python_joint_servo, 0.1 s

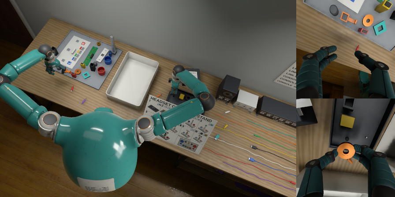R joints 94 92 -98 104 -82 67 33, 424 -425 90, -4 -1 -100, -100 8 4, 32, tips 0 -25 145, 12 25 146, -12 23 146. L joints 95 82 -84 99 -81 78 -52, 485 348 151, 0 0 -100, 2 -100 0, 44, tips 0 31 145, 12 -30 146, -12 -29 146. Torso joints 457. Base. Camera -292 -192 1492, 42 -4 -91, 2 -100 6
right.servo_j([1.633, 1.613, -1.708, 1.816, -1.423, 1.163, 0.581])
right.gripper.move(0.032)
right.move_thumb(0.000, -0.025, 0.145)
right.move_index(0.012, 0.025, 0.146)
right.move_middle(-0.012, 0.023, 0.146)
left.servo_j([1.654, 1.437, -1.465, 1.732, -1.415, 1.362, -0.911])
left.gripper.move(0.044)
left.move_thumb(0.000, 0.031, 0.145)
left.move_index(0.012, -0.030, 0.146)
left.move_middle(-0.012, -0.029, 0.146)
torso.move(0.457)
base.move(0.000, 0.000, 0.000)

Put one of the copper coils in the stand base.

right.servo_j([1.566, 1.595, -1.726, 1.807, -1.459, 1.084, 0.583])
right.gripper.move(0.017)
right.move_thumb(0.000, -0.015, 0.142)
right.move_index(0.012, 0.015, 0.143)
right.move_middle(-0.012, 0.018, 0.145)
left.servo_j([1.654, 1.436, -1.465, 1.731, -1.415, 1.362, -0.912])
